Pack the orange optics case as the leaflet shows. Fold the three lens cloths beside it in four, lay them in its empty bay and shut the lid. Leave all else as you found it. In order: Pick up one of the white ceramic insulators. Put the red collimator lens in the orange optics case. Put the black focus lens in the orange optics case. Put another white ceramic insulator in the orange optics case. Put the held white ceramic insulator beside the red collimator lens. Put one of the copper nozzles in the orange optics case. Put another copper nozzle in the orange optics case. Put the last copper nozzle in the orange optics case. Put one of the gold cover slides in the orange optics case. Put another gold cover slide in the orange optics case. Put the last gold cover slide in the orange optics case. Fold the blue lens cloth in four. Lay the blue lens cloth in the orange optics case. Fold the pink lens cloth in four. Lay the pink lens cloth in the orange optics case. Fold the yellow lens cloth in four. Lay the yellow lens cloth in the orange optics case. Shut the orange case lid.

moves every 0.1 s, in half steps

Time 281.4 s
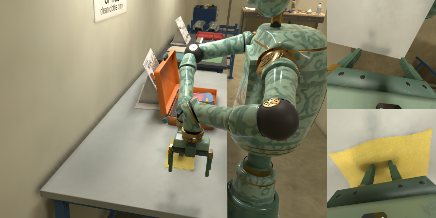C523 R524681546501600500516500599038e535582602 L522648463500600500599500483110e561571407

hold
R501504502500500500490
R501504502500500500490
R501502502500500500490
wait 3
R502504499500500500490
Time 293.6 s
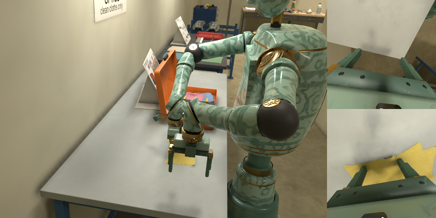C523 R514680550500600500515500599088e535582604 L522648463500600500599500483110e560571407

R503504501500500500516
hold
hold
hold
R501492504
R503478508497500499490
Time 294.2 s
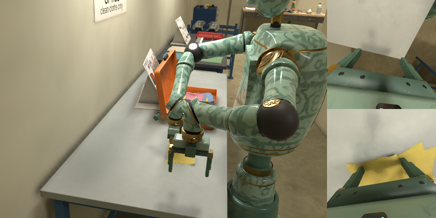C523 R515679551500600500515500599104e535581604 L522648463500600500599500483110e561571407

R504470522497500499466
R506472538500498500460
R506486547500498500482
R505504543500498500500
R504520528
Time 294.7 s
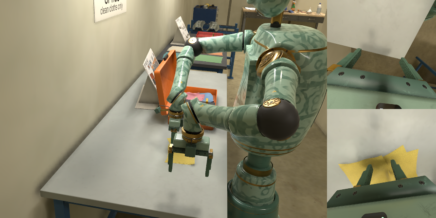C523 R516676560500600499513501599052e535576614 L522648463500600500599500483110e561571407

R502526512
R501524504
R500516500
R502508499
R502504499500500500514
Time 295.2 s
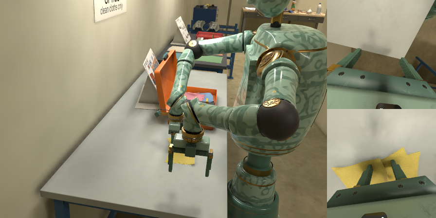C523 R516680562500600500513500599052e536580614 L522648463500600500599500483110e560571407

hold
hold
hold
R501504502500500500514
hold
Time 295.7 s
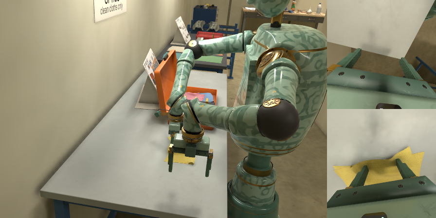C523 R516681561500600500513500599079e536580613 L522648463500600500599500483110e560571407

R501504502498500501515
hold
R503504501499500498500
hold
hold
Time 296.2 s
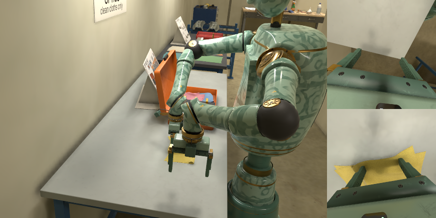C523 R516681561500600500513500599093e536580614 L522648463500600500599500483110e561571407

R501490502
R501476504498498501490
R497468516499492503466
R492468531501484502460
R489478547500476500471
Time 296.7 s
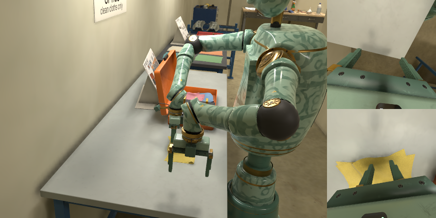C523 R515674566499600499504501600032e536574618 L522648463500600500599500483110e561571407

R488490555499474498481
R488500549500480500500
R492506537502486499500
R497504520502492499500
hold
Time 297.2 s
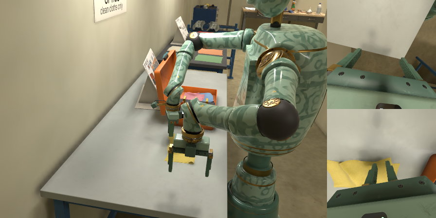C523 R513674576500600500490500599024e537572625 L522648463500600500599500483110e561571407

hold
R500500500500500500500
hold
R502502499500500500497
R500512500
R499522503500502500500
R499526504
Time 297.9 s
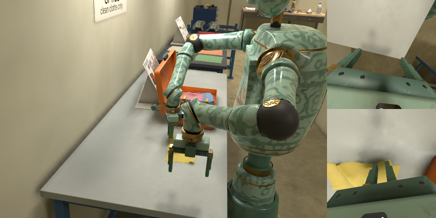C523 R512678576500600500490500600021e537574624 L522648463500600500599500483110e561571407

R501524504
R501518502
R500510500
hold
R500506500
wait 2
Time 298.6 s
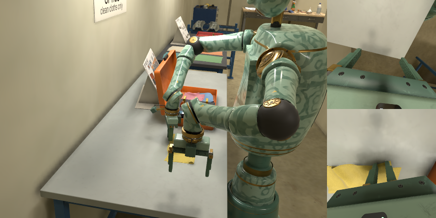C523 R512681577500600500490500600021e538577623 L523648463500600500599500483110e561571407

R500506500500502500490
R500506500500502500490
hold
R501506502501500502503
R501506502501500502494
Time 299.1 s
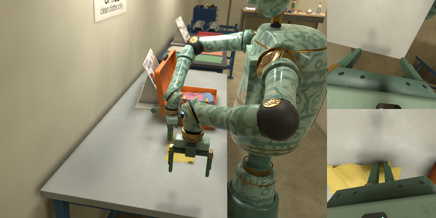C523 R512681576500600499491501600015e538577623 L523648463500600500599500483110e561571407

R501506502500500500493
R501506502502500499495
hold
hold
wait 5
R503496503500502500500
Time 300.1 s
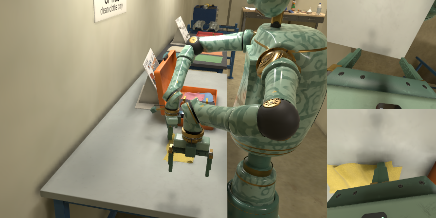C523 R512681576500600500491500600000e538577623 L522648463500600500599500483110e561571407

R502488506500508500500
R497488514501518502500
R494494524501522502500
R497506520500518500500
R500514511
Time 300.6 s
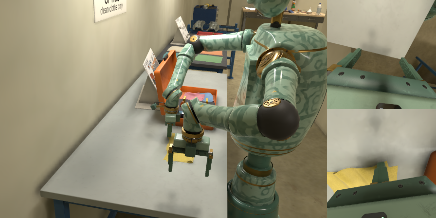C523 R512680581500600500506500600000e539576626 L522648463500600500599500483110e561571407

R499512504500504500500
hold
R503504508500504500500
R504504516500508500500
R504504522500510500500
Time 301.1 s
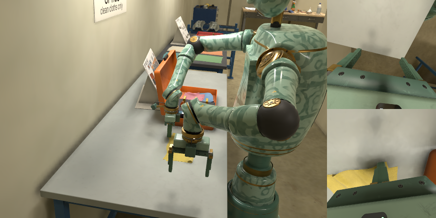C523 R512681583500600500511500599000e539577628 L522648463500600500599500483110e561571407

R505504526500512500500
R506504528500514500500
R505504526500514500500
R504504524502512499500
R505504519502510499500
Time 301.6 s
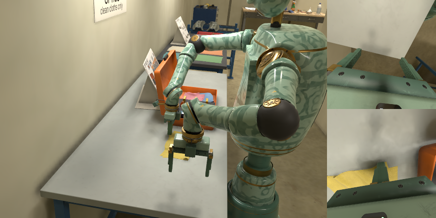C523 R513681589500600500522500597000e542576633 L522648463500600500599500483110e561571407

R505504513
R503504509500504500500
hold
hold
hold
R503504501502500499500
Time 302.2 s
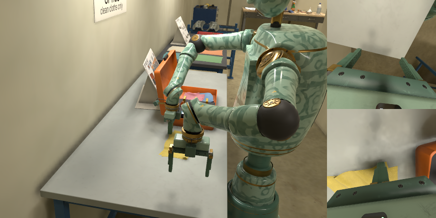C523 R513681590500600499525501597000e542576635 L522648463500600500599500483110e561571407

R503502501502502499500 L501500504500500500460
R503496501502504499500 L502502516500500500460
R506486498502508499500 L505506532500500500460
R507472495500514500500 L506510547500500500468
R509466495500522500534 L509514559500502500500
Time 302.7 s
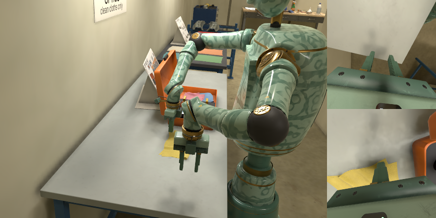C523 R514677590500600500534500594000e542574635 L523650471500600500598500483038e557576409

R517472494502528499500 L509514565
R521480494502534499500 L510514567500502500500
R523488494500536500500 L510516569
R525494493500536500500 L510516569500502500500
R525496493500536500500 L512514568
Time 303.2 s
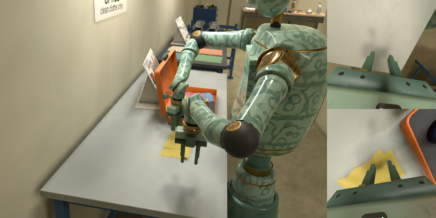C523 R520673588500600501562499578034e543572638 L526654489500600500598500481038e546591419

R523496494500536500500 L510514569
R526496495500536500500 L510516569500502500500
R525496493500536500500 L510514567
R523496494500536500500 L511514566
R524498496500534500500 L511516566502502499500
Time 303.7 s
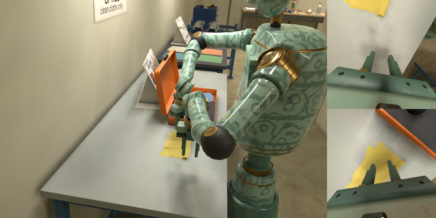C523 R526672586500600501585499553034e545574640 L528659507500600500598500479038e536603435

R524498496500534500500 L510516567
R524498496498536501500 L509518565500502500500
R524500495500536500500 L509518559
R524500495500536500500 L507518555501502502500
R524500496500536500500 L507518549
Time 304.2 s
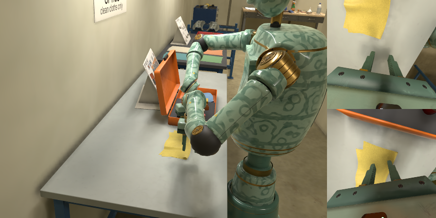C523 R532671585500600501598500521034e548577643 L530664524500600500597500478038e531610451

R525502497500536500500 L506518545e501526544
R525506497500534500500 L506520545502502499500
R523506498500534500500 L506522545
R523506498500536500500 L505522543
R523506498500534500500 L506520538
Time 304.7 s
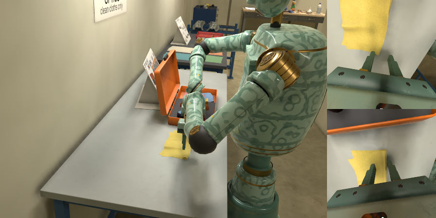C523 R538673584501600501600500491034e551582645 L531670535500600500597500477038e531616463

R519506499500528500500 L505514530
R513504500501518502500 L504510522500502500500
R506502500500508500500 L502506512
R502500499500502500500
hold
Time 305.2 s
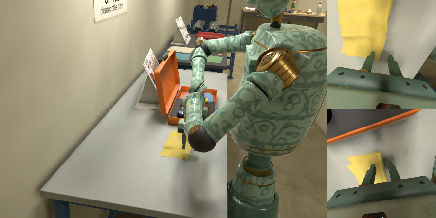C523 R541674584500600501597500476034e552585646 L531672540501600500597499476038e531618468

R502498499
hold
R500500500500500500504
R500506500 L500506500
R500516500 L497518499501502502500
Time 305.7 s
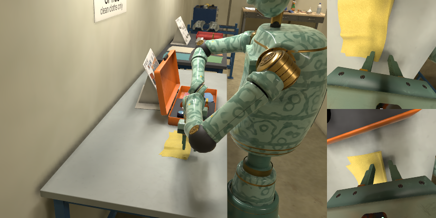C523 R541675584500600501597500476038e552585646 L531673540500600500597500476038e531618468

R498522501498500501500 L498524501
R497520499 L497524499
R497516499 L500520500
R498514501 L500516500
R500510500 L500512500
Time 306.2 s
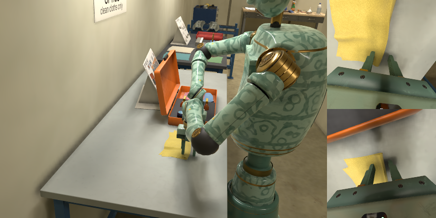C523 R540680584500600500597500476038e553588645 L531679540500600500597500475038e534621468

R500506500 L498508501
R500504500
hold
hold
R500500500500500500492 L502500499500500500492
hold
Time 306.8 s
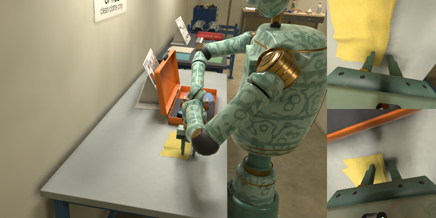C523 R540680584500600500597500476030e553589645 L530680540500600500597501475030e534621468

hold
L500500500
R500500500500500500492 L500500500500500500492
hold
R502498499500500500490 L502500499500500500492
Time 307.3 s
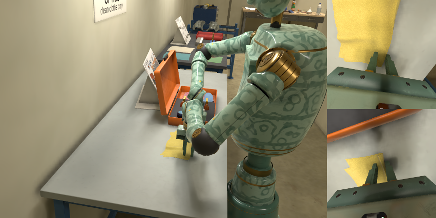C523 R540680584500600500597500476013e553589645 L530680540499600500597501475014e534621468

hold
R500500500
L500500500
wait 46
R500500500500500500494 L500500500500500500493
R500500500500500500494 L500500500500500500493
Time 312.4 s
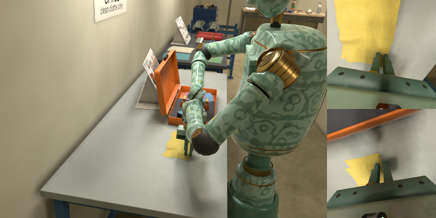C523 R540680584500600500597500476003e553589645 L530680540499600500597501475004e534621468

R500500500500500500495 L500500500500500500495
hold
R502500499500500500495
hold
hold
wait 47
